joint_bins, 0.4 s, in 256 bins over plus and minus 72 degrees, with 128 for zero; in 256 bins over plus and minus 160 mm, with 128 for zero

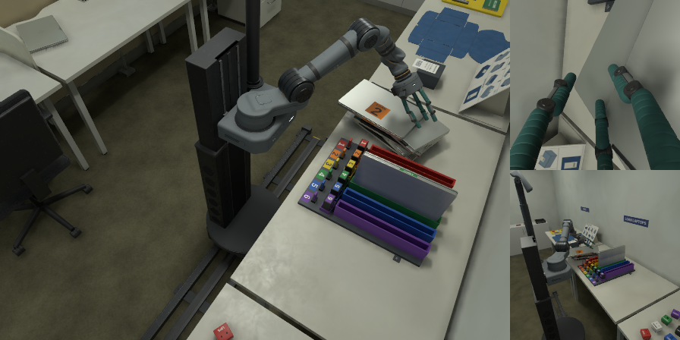R joints -53 -6 55 82 -85 57 -43, 603 458 130, 74 -14 -66, -49 -78 -38, 59. Torso joints 756. Base. Camera 593 -828 1192, -33 51 -79, 84 54 0

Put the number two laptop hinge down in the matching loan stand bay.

119 131 118 144 126 130 137 119 128 128 128 128
